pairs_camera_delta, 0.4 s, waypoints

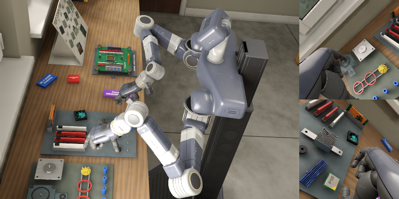R -109 29 1772, -11 74 66, -99 -4 -12, 28, tips 16 17 107, 16 77 107, 6 44 74, -10 40 66, -21 39 59. L -178 176 1355, -12 74 66, 99 14 2, 72, tips 15 13 123, 15 -106 123, 6 -43 74, -10 -40 66, -21 -39 59. Base. Camera 1293, 11 -74 -66

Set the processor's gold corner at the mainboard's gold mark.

R: position x=+0 y=-2 z=+3 rotation rx=-0.3 ry=+0.0 rz=+0.0 grip=+1 thumb thumb_x=+0 thumb_y=+0 thumb_z=+0 index index_x=+0 index_y=+0 index_z=+0 middle middle_x=+0 middle_y=+0 middle_z=+0 ring ring_x=+0 ring_y=+0 ring_z=+0 little little_x=+0 little_y=+0 little_z=+0 | L: position x=+1 y=-4 z=+2 rotation rx=-0.3 ry=+0.0 rz=+0.0 grip=+1 thumb thumb_x=+0 thumb_y=+0 thumb_z=+0 index index_x=+0 index_y=-1 index_z=+0 middle middle_x=+0 middle_y=+0 middle_z=+0 ring ring_x=+0 ring_y=+0 ring_z=+0 little little_x=+1 little_y=+0 little_z=-1 | base forward=-2 left=+14 turn_left=+0.0
